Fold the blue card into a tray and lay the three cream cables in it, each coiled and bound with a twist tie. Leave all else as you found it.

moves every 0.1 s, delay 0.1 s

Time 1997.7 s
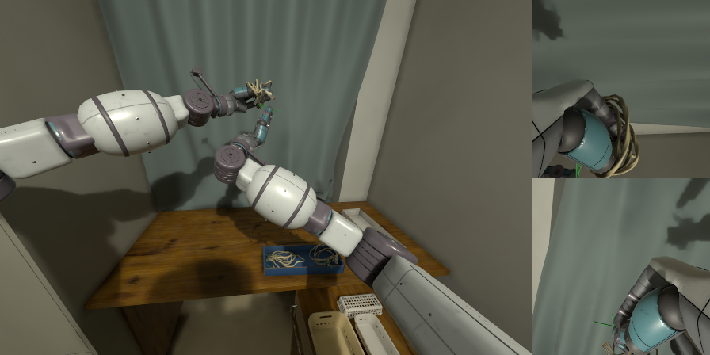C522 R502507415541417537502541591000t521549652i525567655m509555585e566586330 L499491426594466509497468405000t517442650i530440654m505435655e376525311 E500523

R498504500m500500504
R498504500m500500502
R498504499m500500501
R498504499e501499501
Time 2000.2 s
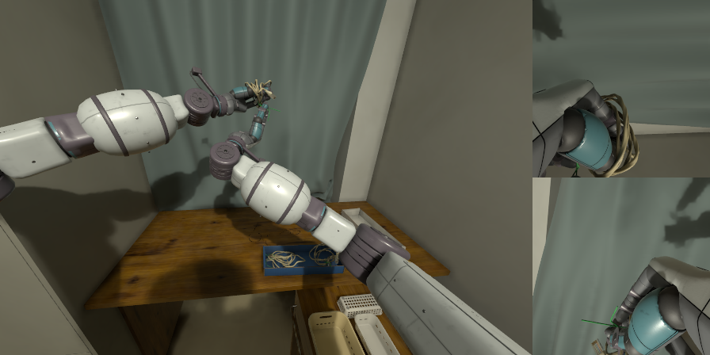C522 R498506417541417537502541591003t522542653i524575655m509555592e562584331 L499490426594466509497468405000t517441650i530441653m506434655e376525311 E500523

R500499500t500506500i501496500
hold
Rt500505500i501496500
Rt500505500i500496500
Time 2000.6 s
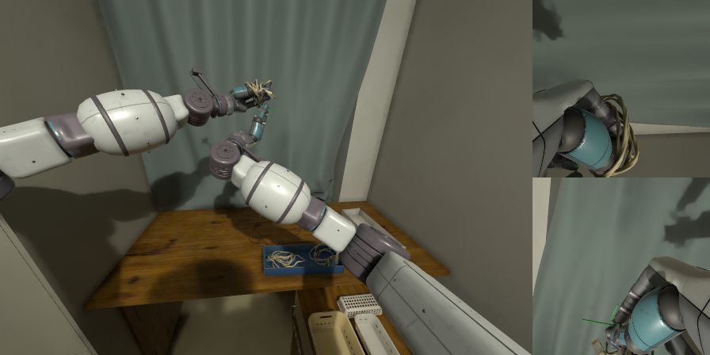C522 R498505417541417537502541591000t522547653i525571655m509555592e562584331 L499490426594466509497468405000t517441650i530441653m506434655e376525311 E500523

hold
Rt500505500i500496500
Rt500506500i501495500
Ri501495500
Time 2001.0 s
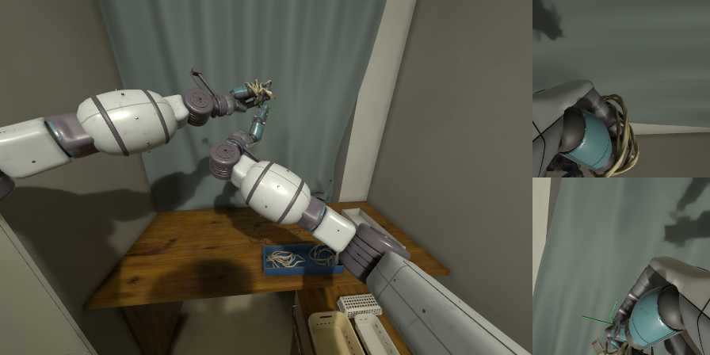C522 R498505417541417537502541591000t522550654i524569655m509555592e562584331 L499490426594466509497468405000t517441650i530441653m506434655e376525311 E500523

Ri501493499
Ri500496499
Rt501520492i503481493m500500498
Rt503534485i506468485m500499496
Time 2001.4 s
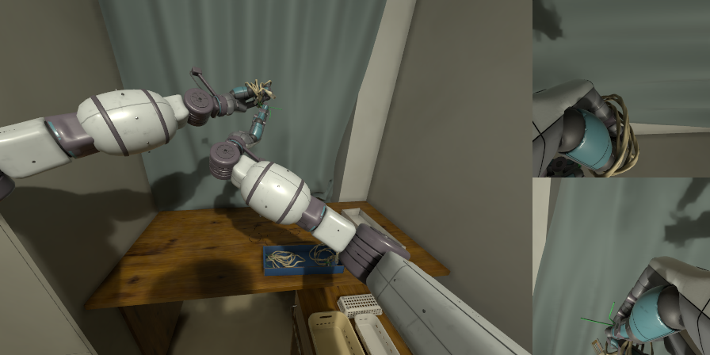C522 R498505417541417537502541591000t521551655i525567656m509555592e562584331 L499490426594466509497468405000t517441650i530441653m506434655e376525311 E500523

Rt505542478i508459478
Rm500500496
Rt506541479m500500496
Rm500500496
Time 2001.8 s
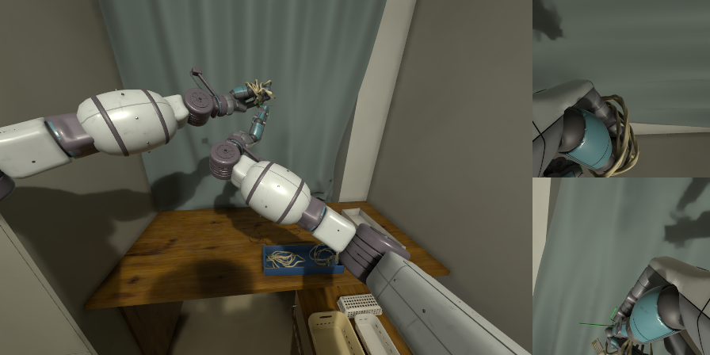C522 R498505417541417537502541591000t520554653i525566656m509554588e562584331 L499490426594466509497468405000t517441650i530441653m506434655e376525311 E500523

Rm500500496
Rm500500496
Rm500500496
Rm500500496
